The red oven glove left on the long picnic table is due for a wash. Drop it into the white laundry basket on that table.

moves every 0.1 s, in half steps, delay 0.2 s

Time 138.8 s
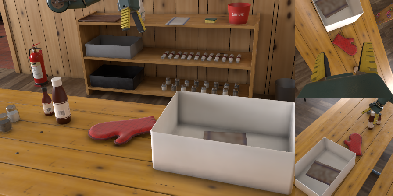C526 R485583577515589457453468418092e406554609

hold
B505500500
B518500500
B534500500
B546500500
B552500499
B551501499
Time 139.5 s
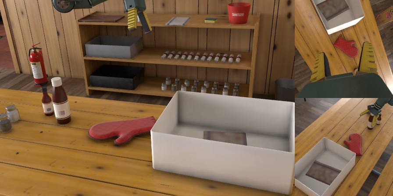C526 R494583574515589457453468418092e412554607

B542501500
B527500500
B510500500
hold
hold
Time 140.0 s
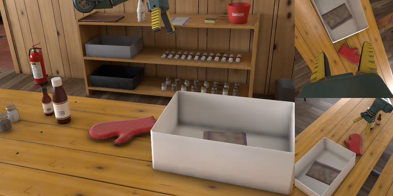C526 R514583567514589457452468418092e435554599

hold
hold
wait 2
R500508500e500508500
R500522500e500522500
R500536500e500536500
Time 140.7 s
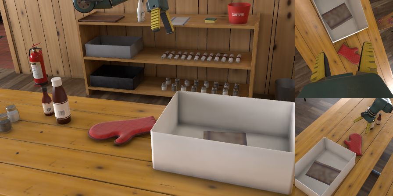C526 R513583568514589457453468418092e435554599

R500544500e500542500
R500554500e497544500
R500550500e497544500
R500546500e499544499
R500542500e500542500
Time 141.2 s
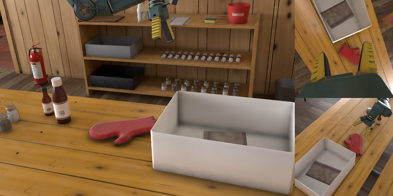C526 R514593568515589457453469418092e434563599

R500542500e500542500
R500540500e500542500
R500540500e500542500
R500540500e500542500
R500540500e500542500
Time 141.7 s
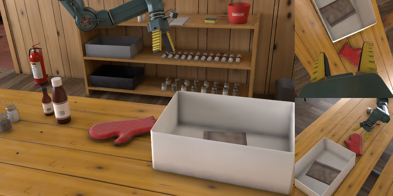C526 R514605568514589457453468418092e434574599

R500542500e500542500
R500536500e500540500
R500524500e503536500
R500510500
R500502500
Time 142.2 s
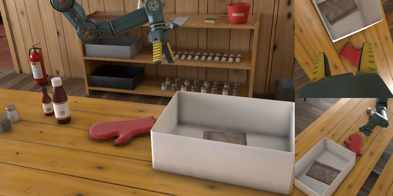C526 R513616568514589457453468418092e434585599

hold
hold
hold
R483512492500502500465
R466522483499506499500
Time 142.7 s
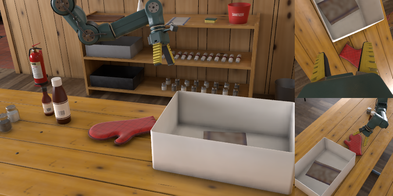C526 R513617568514589457453468418092e435588599

R450532474497516494500
R447534471494526492500
R449532472493530490500
R456528476493532487500
R459528476493532487500
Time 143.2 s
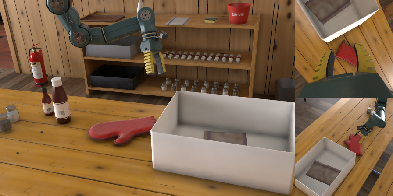C526 R503624562512588453440469426058e426589598

R459526476491532489500
R460526478491532489500
R462528476491532489500
R462528476491532489500
R463530478491532489500
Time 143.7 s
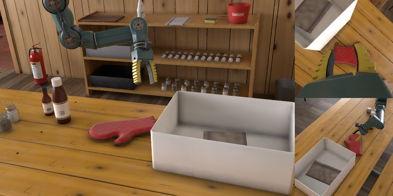C526 R492631556506583444418473450057e416591598

R463530478490532490500
R464530476489532489500
R464532476490532487500
R464534476489532489500
R467534476489532489500
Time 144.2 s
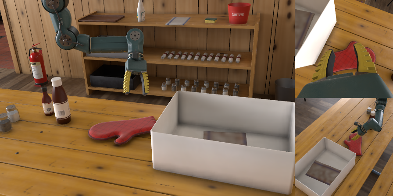C526 R482639549497577437404479479057e411591598

R469534478489530489500
R467538476489530489500
R470538476489530489500
R473542476487530490500
R474546475486530489500
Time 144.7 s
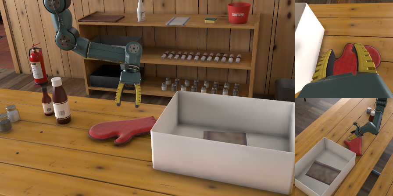C526 R473649543485571432401489510057e411592598

R474558472487526490500
R476566471491522492500
R483556475494512494500
R491540483
R494522494500500500500
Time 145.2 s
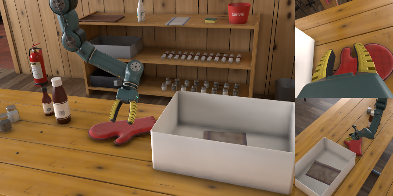C526 R466664535474566429406499534057e418593598

R499508499
hold
hold
hold
R496510487500506500500
R490520476500510500500
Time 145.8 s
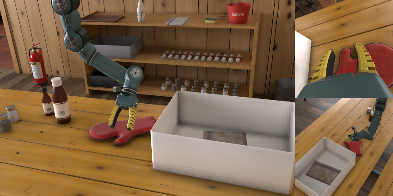C526 R465668534474565429406500534057e421594598

R490530473500514500500
R490538479500514500500
R494538486
R496534493
R497528500
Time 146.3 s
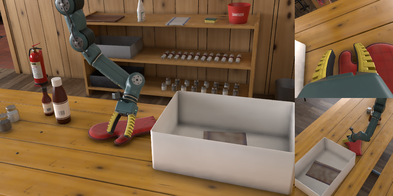C526 R463674529468565431410500543057e429593595

R500520500
hold
hold
hold
R500500500500502500460
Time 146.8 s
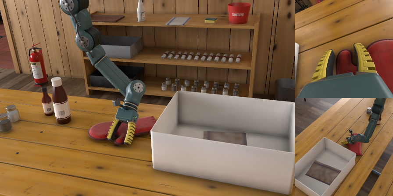C526 R463680528467565432410500543057e435593593

R500500500500502500460
R500500500500500500460
R499500501500498500460
R500500500500500500490
R500500500500500500490
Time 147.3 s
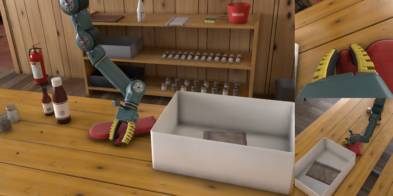C526 R463680528467565432410500544036e435593593

R500492500500500500490
R500476500
R503454500
R506432500
R506414500500500500500
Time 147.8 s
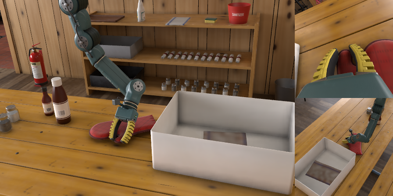C526 R463678528467565432410500544033e432593594

R508400500500498500490
R514392500500494500500
R520392500501488501500
R524394498503484500500
R531394497503478500490
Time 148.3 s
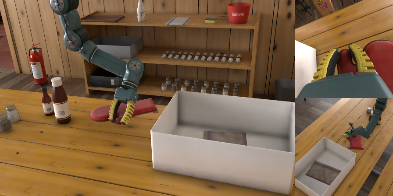C526 R465655528470566432409501541031e420593598

R537394494504474499500
R540398494504472499500
R545400494504472499500
R552404492506470500490
R558406489506470500500
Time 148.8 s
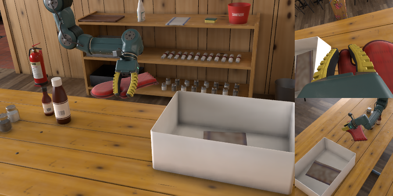C526 R473627527485569429402500521029e415591599

R563410487506470500500e551496485
R571416485506470500500e563494481
R576422482506472500490e572486475
R583430481506472500500e579480471
R589440478507470501500
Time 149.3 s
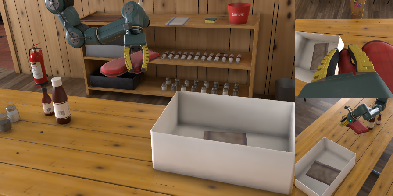C526 R489602524505572431400500493027e426589596

R594452475506470503500
R600466472504470501490
R603484472506468500500
R604502471506468500500
R602522471504470501500
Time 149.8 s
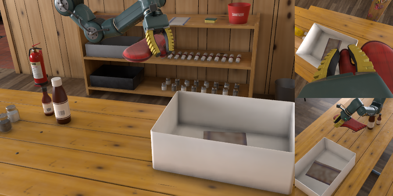C526 R514588518521576438406499466025e448582588

R596540474504472501500
R586558475504474501490
R578574478504476501500
R566586481504482501500
R554596485503488500500
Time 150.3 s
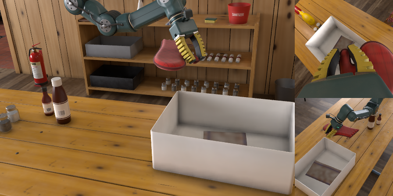C526 R540594511535579450418500443024e462574580

R539600488
R527602493500498500500
R516590496500500500490
R506570500
R501546501
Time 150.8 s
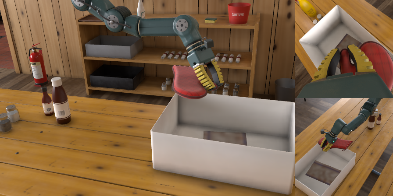C526 R554618506539580455424500435022e470569575

R499522501
hold
hold
R499502501500500500490
hold
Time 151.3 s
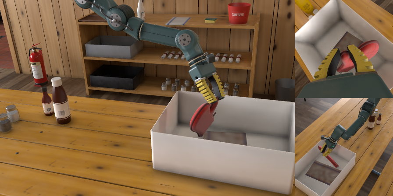C526 R555629506539580455424500435020e472568575

R500500500
R500500500
hold
hold
R500500500500500500494
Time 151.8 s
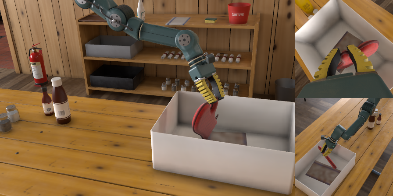C526 R555629506539580455424500435020e472568575

R500500500500500500540
R500500500500500500540
R500500500500500500540
R500500500500500500540
R500500500500500500540
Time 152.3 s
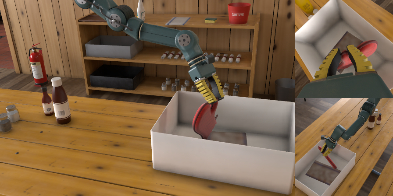C526 R555629506539580455424500435017e472569575

R500498500500500500540
R500500500500500500535
R500500500
hold
hold
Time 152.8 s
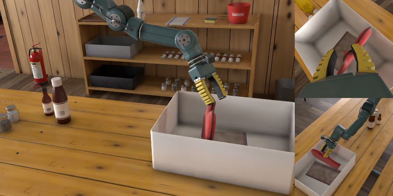C526 R555629506540580455424500435052e472569575

R499498501
R494486506
R490472513
R479460527
R466454540
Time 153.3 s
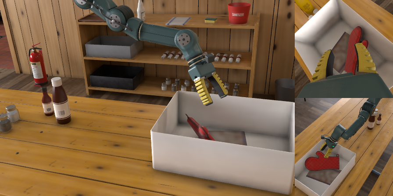C526 R554627507540580455424500435062e471569575

R462458544
R468468536
R483484520
R494496509
hold
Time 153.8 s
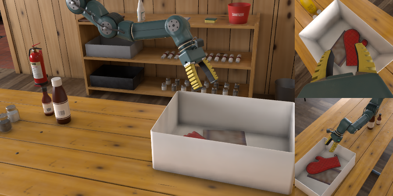C526 R546617516540580455424500435062e461577582

hold
R501500499
hold
hold
hold
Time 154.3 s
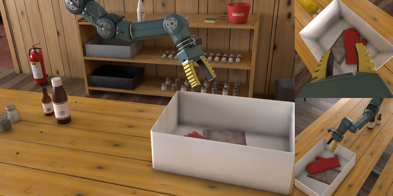C526 R546616517540580455424500435062e460578582

hold
hold
hold
hold
hold
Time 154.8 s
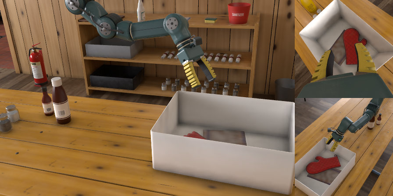C526 R546616517539580455424500435062e460578582

hold
hold
hold
hold
hold
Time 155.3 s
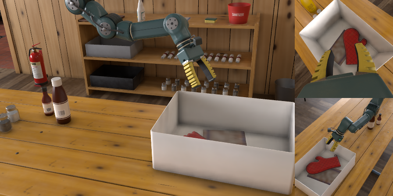C526 R546616517539580455424500435062e460578582

done
